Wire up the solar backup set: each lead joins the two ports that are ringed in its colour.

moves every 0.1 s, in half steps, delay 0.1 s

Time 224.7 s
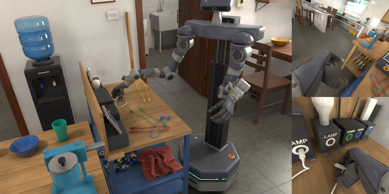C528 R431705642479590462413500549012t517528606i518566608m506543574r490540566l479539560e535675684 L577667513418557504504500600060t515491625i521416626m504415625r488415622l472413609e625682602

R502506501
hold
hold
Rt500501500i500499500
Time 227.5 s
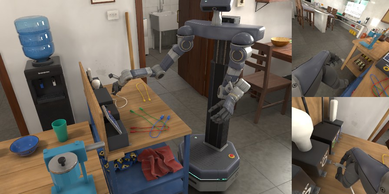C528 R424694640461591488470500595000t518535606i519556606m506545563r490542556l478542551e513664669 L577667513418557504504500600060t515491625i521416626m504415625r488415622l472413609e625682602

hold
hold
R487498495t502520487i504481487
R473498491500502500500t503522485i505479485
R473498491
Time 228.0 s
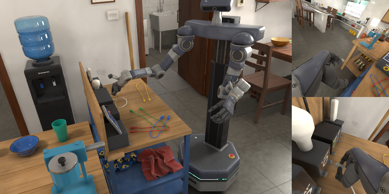C528 R423695639461591487469500595000t518535606i519556606m506545563r490542556l478542551e512663668 L577667513418557504504500600060t515491625i521416626m504415625r488415622l472413609e625682602

R483498493
R490498497
R495496497
R497498497
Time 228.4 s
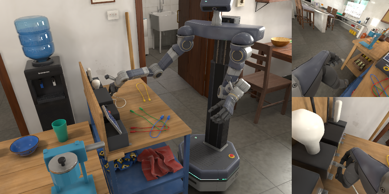C528 R418695638461591488470500596000t519535606i519556606m506545563r490542556l478542551e509660665 L577667513418557504504500600060t515491625i521416626m504415625r488415622l472413609e625682602

R496498499
R493496496
R491496494
R487494493
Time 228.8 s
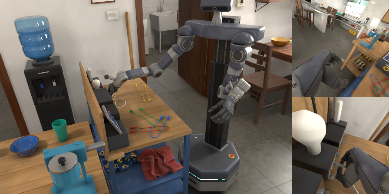C528 R417695637461591488471500596000t518536605i519556606m506545563r490542556l478542551e508659664 L577667513418557504504500600060t515491625i521416626m504415625r488415622l472413609e625682602

R486494490
R485494488
R485496488
R484494490
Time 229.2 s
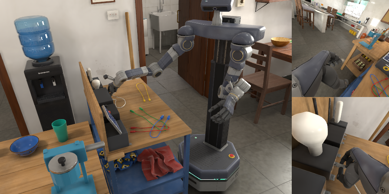C528 R416694637461591488471500596000t514536604i519556606m506545563r490542556l478542551e507657663 L577667513418557504504500600060t515491625i521416626m504415625r488415622l472413609e625682602

R484494490
R484494490t510522486i505478485
R486494490
R490494491
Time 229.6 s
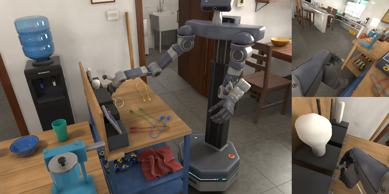C528 R415694636461591488471500596000t507538603i519555606m506545563r490542556l478542551e506656661 L577667513418557504504500600060t515491625i521416626m504415625r488415622l472413609e625682602

R493496494t515522487i505479484
R501496498
R506496502
R509500506499500504500t517523487i505479483
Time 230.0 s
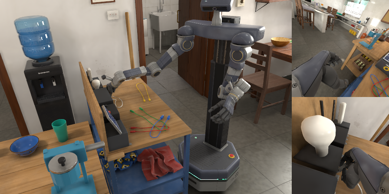C528 R413694635461591487470500595000t504539603i520551607m506545563r490542556l478542551e505655661 L577667513418557504504500600060t515491625i521416626m504415625r488415622l472413609e625682602

R512504509498500508500
R510502509496502514500e515520521
R507500504495502517500t517525485i505478481e515518521
R504498501497500512500
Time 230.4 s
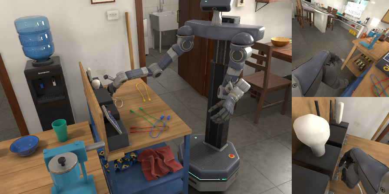C528 R415694636456589486471500596000t503539604i520550608m506545563r490542556l478542551e508659664 L577667513418557504504500600060t515491625i521416626m504415625r488415622l472413609e625682602

hold
R502498501499500502500t519526484i505480481
hold
hold
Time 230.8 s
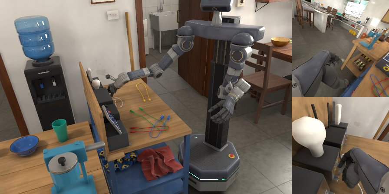C528 R415694636451586485471500596000t501539604i520545606m506545563r490542556l478542551e509661666 L577667513418557504504500600060t515491625i521416626m504415625r488415622l472413609e625682602

Rt521525483i503490490
Rt514514492i499501506
Ri498503509r500501500
Rt506489507i495522517m500499504r500499503l501499502
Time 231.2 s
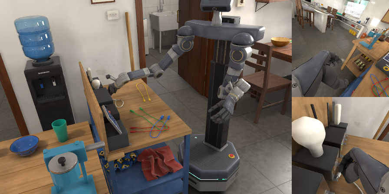C528 R415694636451586485471500596000t511555599i524529591m506545563r490542556l478542551e510661666 L577667513418557504504500600060t515491625i521416626m504415625r488415622l472413609e625682602

Rm500499506r500498506l501498505
Rm500499508r500498507l500498506
Rm500500506r500499506l500499505
Rm500500504
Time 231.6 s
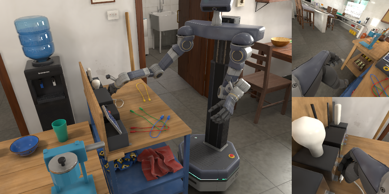C528 R415694636451586485471500596000t510553603i523533596m506543569r490541561l479540556e510661666 L577667513418557504504500600060t515491625i521416626m504415625r488415622l472413609e625682602

Rm500500503r500500502l501500502
Rt507490504m500500503
Ri497518512r500500501
Ri497518511
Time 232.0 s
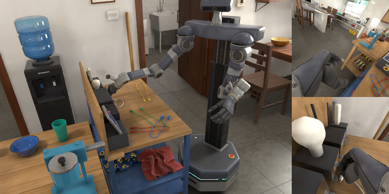C528 R415694636451586485471500596000t510547606i522538599m506543573r490540565l479539559e510661666 L577667513418557504504500600060t515491625i521416626m504415625r488415622l472413609e625682602

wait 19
Rt506496500
hold
hold
hold
hold
Ri499511508
Rt505497501
hold
hold
hold
hold
hold
hold
R527492515498496506500t505496501i500511508
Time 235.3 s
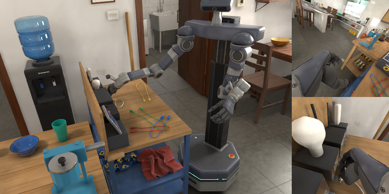C528 R415694636451586485471500596000t511545606i521542600m506543574r490540566l479539559e510661666 L577667513418557504504500600060t515491625i521416626m504415625r488415622l472413609e625682602

R553488528497494510500t504491501i499516508
R564486533495494511500t503484501i498523508
R560484530495494511500t503483500i498524507
R550488523497494510500t504489500
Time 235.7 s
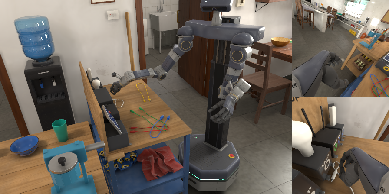C528 R423692641446582481467500595000t513538607i520554606m506543574r490540566l479539559e519669673 L577667513418557504504500600060t515491625i521416626m504415625r488415622l472413609e625682602

R537492516498496508500i499505500
R520494509t503499500i499501500
hold
Ri499499500
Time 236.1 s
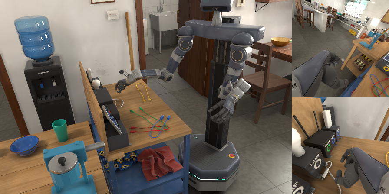C528 R431690645443579478464500593013t516527607i519567607m506543574r490540566l479539559e530675676 L577667513418557504504500600060t515491625i521416626m504415625r488415622l472413609e625682602

hold
Rt500501499
hold
Rt500500501i499501503
Rt501494509i498508511
Rt501479517i497523517
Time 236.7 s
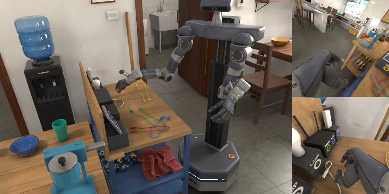C528 R431690645443579478465500594012t517528606i517567608m506543574r490540566l479539559e529675676 L577667513418557504504500600060t515491625i521416626m504415625r488415622l472413609e625682602

Rt501469516i499531513
Rt498468507i500526505
Rt498480501i501516499
Rt497490498
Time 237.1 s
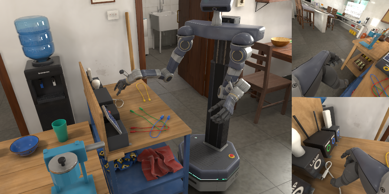C528 R431690645443579478465500594057t518498625i515598625m506543574r490540566l479539559e529675676 L577667513418557504504500600060t515491625i521416626m504415625r488415622l472413609e625682602

Ri500503499
hold
Rt500507502i500491502
R502500499499502502500t500515502i500482502
